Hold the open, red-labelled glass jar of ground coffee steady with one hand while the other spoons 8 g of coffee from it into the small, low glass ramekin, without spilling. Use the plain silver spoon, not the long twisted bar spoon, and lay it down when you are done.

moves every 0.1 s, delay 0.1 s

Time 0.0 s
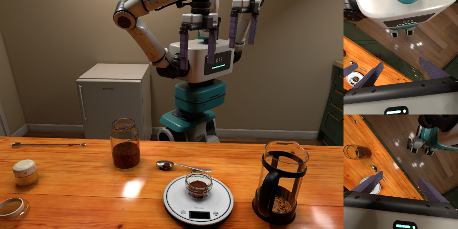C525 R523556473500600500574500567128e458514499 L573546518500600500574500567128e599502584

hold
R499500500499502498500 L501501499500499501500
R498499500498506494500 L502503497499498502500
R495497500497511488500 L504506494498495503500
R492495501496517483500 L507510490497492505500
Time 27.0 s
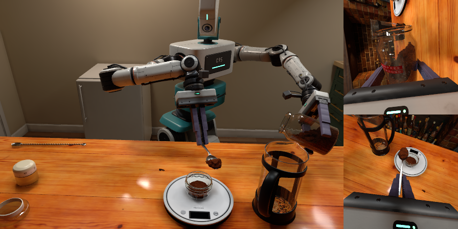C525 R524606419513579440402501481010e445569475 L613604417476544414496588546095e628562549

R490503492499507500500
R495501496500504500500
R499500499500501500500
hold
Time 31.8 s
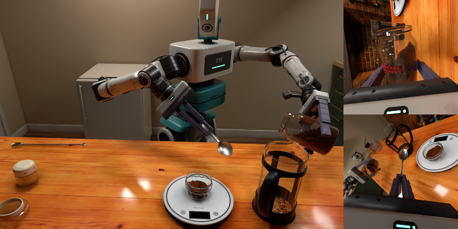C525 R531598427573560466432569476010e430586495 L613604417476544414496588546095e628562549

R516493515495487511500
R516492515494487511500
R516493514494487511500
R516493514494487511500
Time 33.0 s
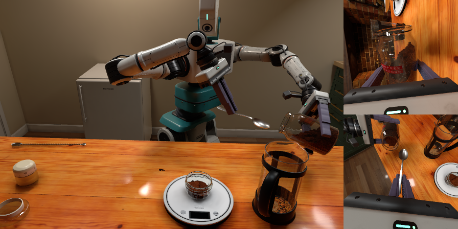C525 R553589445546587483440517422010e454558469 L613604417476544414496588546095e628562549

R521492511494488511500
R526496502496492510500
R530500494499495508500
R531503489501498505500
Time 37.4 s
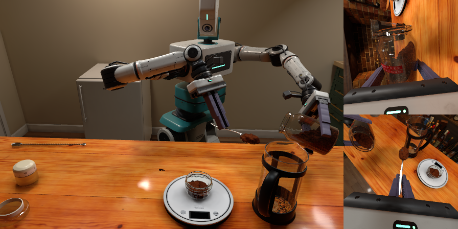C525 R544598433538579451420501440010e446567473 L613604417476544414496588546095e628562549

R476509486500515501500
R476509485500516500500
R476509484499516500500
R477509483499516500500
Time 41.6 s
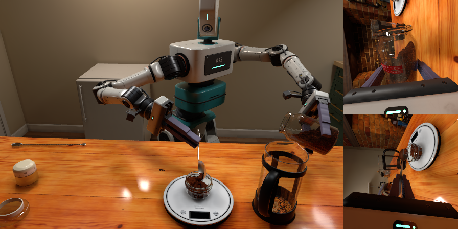C525 R520601414580535451477593529010e426595507 L613604417476544414496588546095e628562549

hold
R500500501500500500500
hold
hold
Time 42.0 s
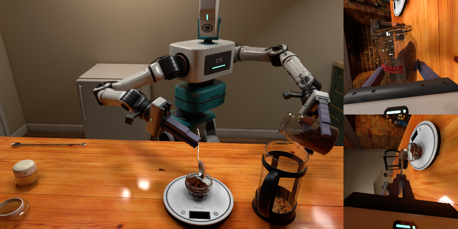C525 R520601414581533451481593530010e426596509 L613604417476544414496588546095e628562549

hold
hold
hold
R500500500498499505500
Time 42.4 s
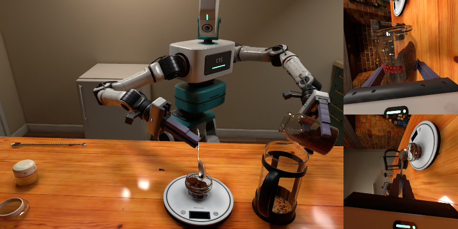C525 R520601414581533451481593530010e426596509 L613604417476544414496588546095e628562549

R500501500496498510500
R499501501495497514500e501489490
R499501501494496517500
R499501500494496518500
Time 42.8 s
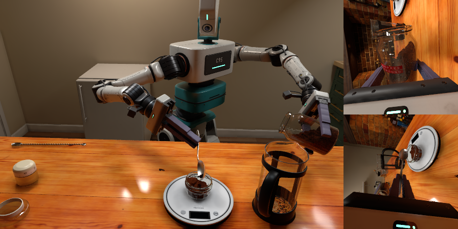C525 R520601414576543451464590524010e426593506 L613604417476544414496588546095e628562549

R499501500494497517500
R498501500494497517500
R498501501494496518500e505492486
R498501500494496518500
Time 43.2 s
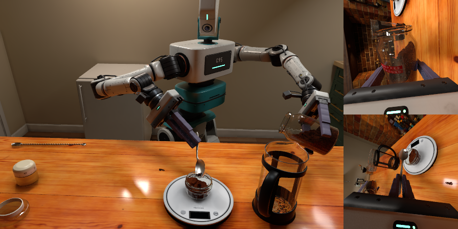C525 R519602414565558451440579513010e427586501 L613604417476544414496588546095e628562549

R499500500493495517500 L499499501
R500501501493494516500 L494500503502500503500
R500502502493492515500 L488501505504500507500
R500503502493490514500 L480502508506500512500
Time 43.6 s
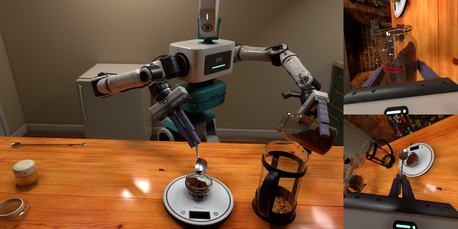C525 R519603414552568449421561500010e429582495 L612605417474545415493587548095e628562549

R502503503493489513500 L474503510507500515500
R503504504493488512500 L472503511508501516500
R503504505493486511500 L471503512509501517500
R504506506493485510500 L471504512509501517500
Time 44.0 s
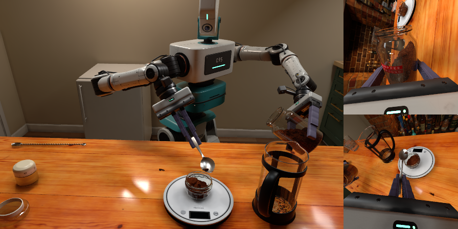C525 R520604415547573450412543479010e431580492 L601606422463547420474577558095e628561550

R505508507493486510500 L472503512508500517500
R506510508494486510500 L472503512508500517500
R507511510494485510500 L472503511509501517500
R508513511494485510500 L471503511509501517500
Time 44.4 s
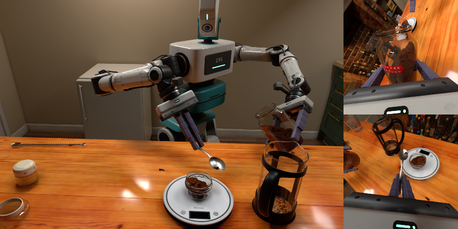C525 R522608418547575454414526456010e431579491 L588608427451546426456560567095e629562550

R509516512494485509500e502503498 L471502511508500516500
R510516513493484509500 L472503512508501516500
R509517513493485508500 L473503512509501517500
R507522511495488507500 L472502511509500517500e500509500
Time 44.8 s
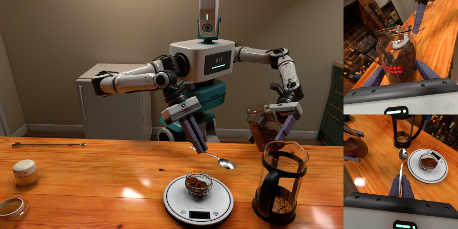C525 R526615424546577457425508434010e432579490 L575610432438541433444537574095e629566549

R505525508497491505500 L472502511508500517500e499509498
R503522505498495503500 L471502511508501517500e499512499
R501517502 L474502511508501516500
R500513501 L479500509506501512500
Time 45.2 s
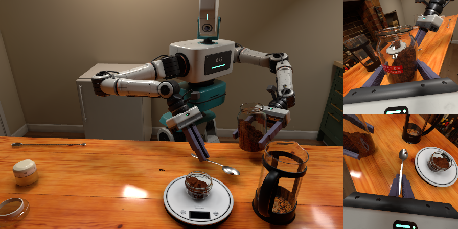C525 R528625426546579459433500426010e432579490 L562611436428532438438511578095e629571549

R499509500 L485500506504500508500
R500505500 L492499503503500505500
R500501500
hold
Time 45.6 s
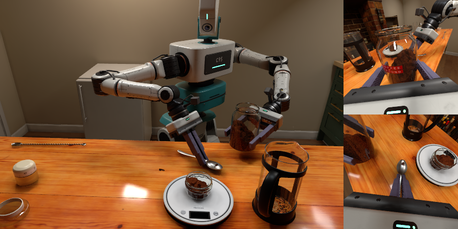C525 R528629426546579458433500426006e431578490 L557612438425528440437500578095e628575549

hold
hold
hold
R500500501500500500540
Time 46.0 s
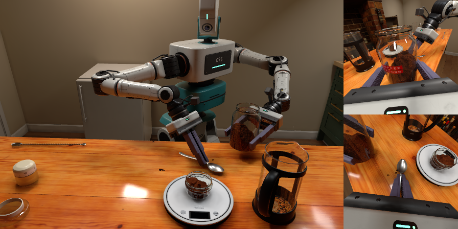C525 R528629426546579458433500426006e431578490 L557612438425528440438499578095e628575549

R499500501500500500540
R499500501500500500540
R499500501500500500540
R499500501500500500540
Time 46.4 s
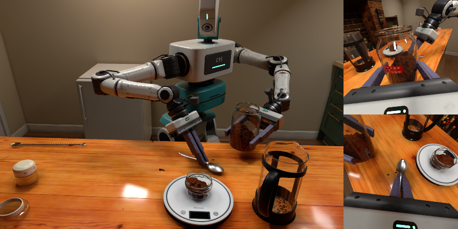C525 R528629427546579458433500426014e431578491 L557612438425528440438500578095e628575549

R498499501500500500540
R498495501500500500540
R499488502500500500540
R499478503500500500540
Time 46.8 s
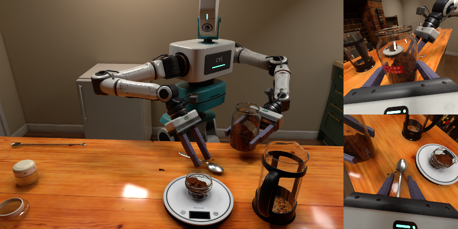C525 R527628427546579458433500426047e431578491 L557612438425528440438500578095e628575549

R499469504500499500540
R504462507500495498540e501504498
R512460511499490496520
R518465514498486495500
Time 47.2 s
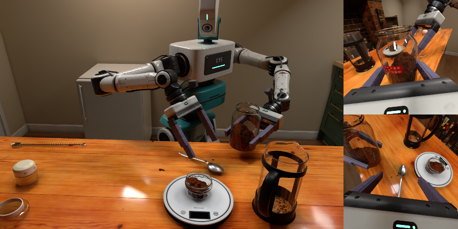C525 R528613430550577461437501423128e431579491 L557612438425528440438500578095e628575549

R521472515498484494500
R523475515498484493500
R523477515497484493500
R524477515497484493500
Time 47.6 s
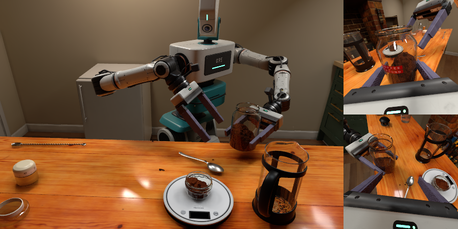C525 R538601436564571472457503410128e432579489 L557612438425528440438500578095e628575549

R524477514497484492500
R525480513496484492500
R527484512496486492500
R529493508497489494500
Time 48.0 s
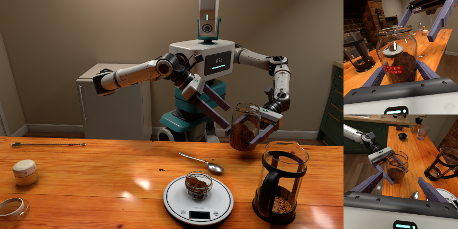C525 R549591442577562486481501402128e434577486 L557612438425528440438500578095e628575549

R529503504498493496500
R527510501499497498500
R524514499500499499500
R523516498
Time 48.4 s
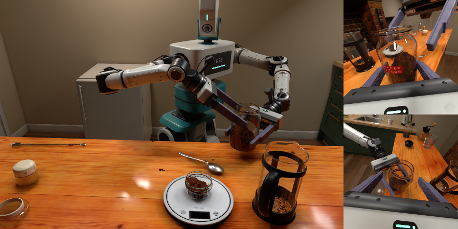C525 R561593444581558492490500400128e439573480 L557612438425528440438500578095e628575549

R522516498
R517512498
R511507499
R505503500
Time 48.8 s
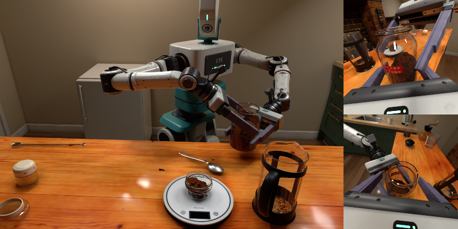C525 R570599443581557492490500400128e445571475 L557612438425528440438500578095e628575549

R501501500
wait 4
R500499501500500500460
R500499501500500500460
R500500500500500500460
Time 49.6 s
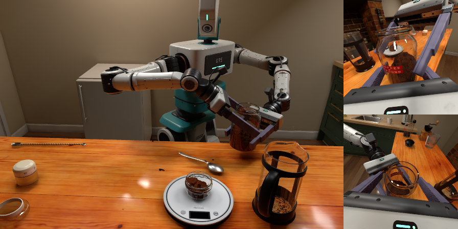C525 R571600443582557492490500401128e446570474 L557612438425528440438500578095e628575549

R500500500
hold
R500500501500500500460
R500500501500500500460
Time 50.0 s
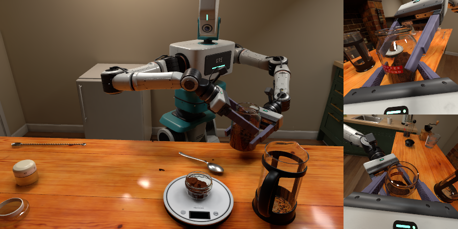C525 R571600443582557492490500401096e446570474 L557612438425528440438500578095e628575549

R500500501500500500490
R500500500500500500490
R500500500500500500490
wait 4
L500500500500500500528
hold
hold
R500499501
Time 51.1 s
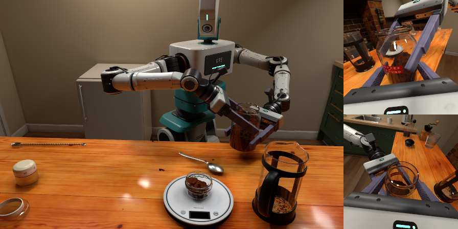C525 R571600443582557492490500401096e446571474 L557612438425528440438500578095e628575549

hold
hold
L502500503
L506498506
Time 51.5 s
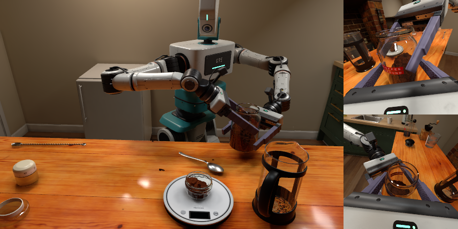C525 R571600443581557492490500401096e446571474 L557612438425528440438500578123e628575549

R497498498 L513495511
R493498495 L522492517
R484498492 L527490522
R473498489500501500500 L528489523
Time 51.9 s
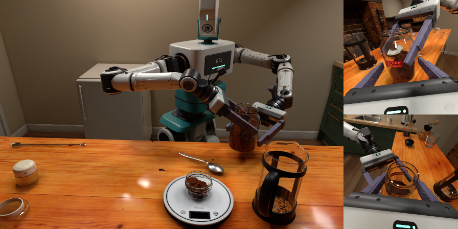C525 R570600442582557492490500401096e445571474 L561610442425528440437500578123e635573553

R462499489500502500500 L523490519
R454499492500503500500 L516494513
R449498495500504500500e475520533 L508497508
R448498496500504500500e478523533
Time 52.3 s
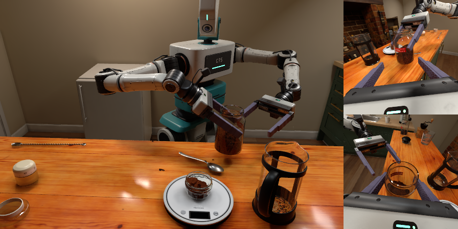C525 R556600438581557490488500401096e436575484 L573606450425528440437500578123e644570562

R448499497500504500500e482521532 Le500497499
R448499496500504501500e484519533 L500500500
R448498496500504500500e489517529
R448499496500504500500e491515527 L501500500
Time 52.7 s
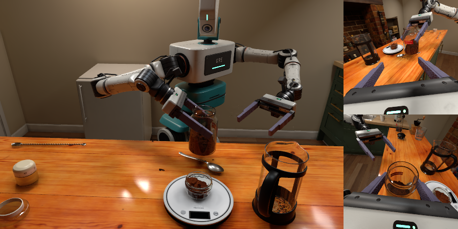C525 R530599435580557484481500402096e428584498 L574606452425528440438500578123e644569563

R448498496500504500500e493513525
R448497496500504500500e495511522
R448498496500504501500e496509519
R448499496500504501500e497507516
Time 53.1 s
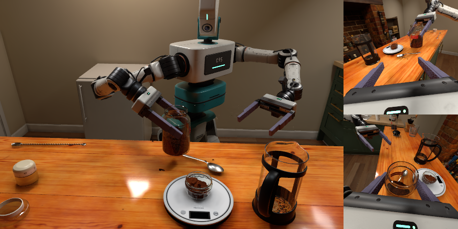C525 R507599433579557479475500403096e424591510 L574606452425528440438500578123e644569563

R448498496500504500500e498505513 L500500500
R448498496500505500500e498503511
R449499496500505500500e498500508
R450500496500504500500e499500505
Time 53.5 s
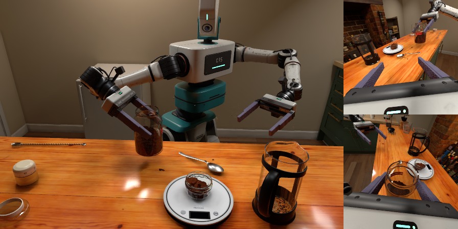C525 R487599432578557475469500405096e423593516 L574606452425528440438500578123e644569563

R460506497500503500500
R478517498
R492521499
R498517499
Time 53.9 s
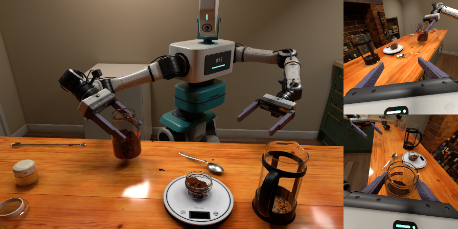C525 R467603430577557470464500407096e423594519 L574606452425528440438500578123e644569563

R499512500
R500509500500501500500
R500506501
R500502501
